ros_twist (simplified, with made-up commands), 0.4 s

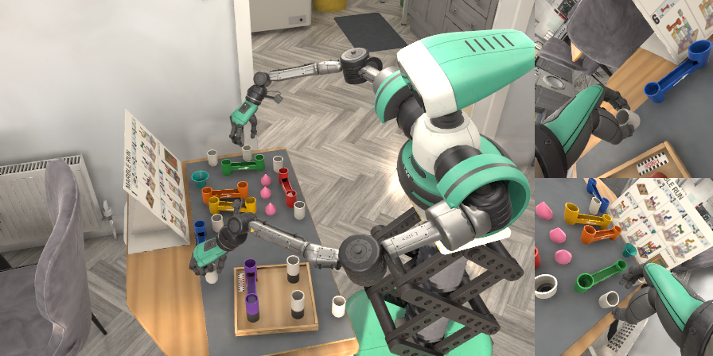R 478 -577 824, 0 0 -100, 86 51 0, 46, tips 15 16 124, 24 77 125, 6 77 125, -10 40 66, -21 39 59. L 667 -22 795, 0 0 -100, -99 17 0, 27, tips 15 -24 124, 24 -65 125, 6 -67 125, -9 -40 59, -21 -40 54. Base. Camera 647 967 1942, -12 -76 -64, -98 19 -4

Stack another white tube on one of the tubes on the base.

right_twist: {linear: {x: 0.000, y: 0.000, z: 0.000}, angular: {x: 0.00, y: 0.00, z: 0.00}}
right_gripper: {position: 0.046}
right_thumb: {thumb_x: 0.000, thumb_y: 0.000, thumb_z: 0.000}
right_index: {index_x: 0.000, index_y: 0.000, index_z: 0.000}
right_middle: {middle_x: 0.000, middle_y: 0.000, middle_z: 0.000}
right_ring: {ring_x: 0.000, ring_y: 0.000, ring_z: 0.000}
right_little: {little_x: 0.000, little_y: 0.000, little_z: 0.000}
left_twist: {linear: {x: -0.133, y: 0.026, z: 0.171}, angular: {x: 0.00, y: 0.00, z: 0.00}}
left_gripper: {position: 0.012}
left_thumb: {thumb_x: 0.000, thumb_y: 0.000, thumb_z: 0.000}
left_index: {index_x: 0.000, index_y: 0.000, index_z: 0.000}
left_middle: {middle_x: 0.000, middle_y: 0.000, middle_z: 0.000}
left_ring: {ring_x: -0.002, ring_y: -0.004, ring_z: -0.004}
left_little: {little_x: -0.001, little_y: -0.002, little_z: -0.002}
cmd_vel: {linear: {x: 0.000, y: 0.000}, angular: {z: 0.000}}
